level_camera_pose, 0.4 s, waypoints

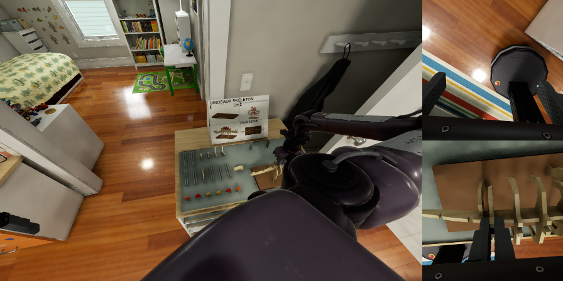R 356 620 397, 0 100 0, 98 0 17, 4. L -448 367 25, 0 100 0, 77 0 64, 110. Base. Head -40 48. Camera 1588, 0 75 67, 100 0 0
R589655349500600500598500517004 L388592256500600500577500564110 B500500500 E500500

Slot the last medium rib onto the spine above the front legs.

R589655349500600500598500517015
